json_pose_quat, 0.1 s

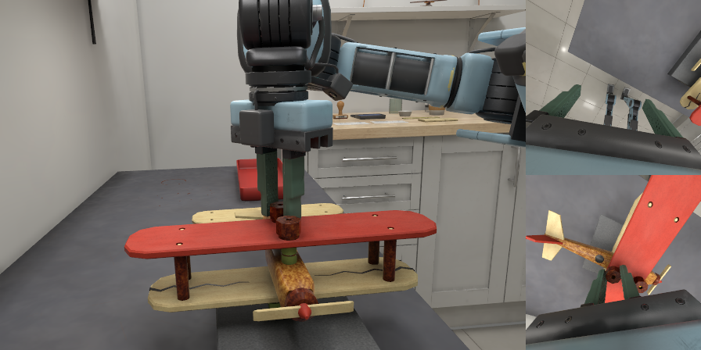R 532 -165 144, 0 0 -100, -40 92 0, 24. L 444 169 203, 0 0 -100, 0 -100 0, 110. Base. Camera 713 254 288, -35 -91 -22, -93 36 -3
{"right": {"position": [0.532, -0.165, 0.144], "rotation": [0.001, 0.203, -0.979, 0.001], "gripper": 0.024}, "left": {"position": [0.444, 0.169, 0.203], "rotation": [0.001, 1.000, 0.001, 0.001], "gripper": 0.110}, "base": [0.000, 0.000, 0.000]}

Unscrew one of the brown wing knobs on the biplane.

{"right": {"gripper": 0.034}, "left": {"position": [0.445, 0.169, 0.202]}}
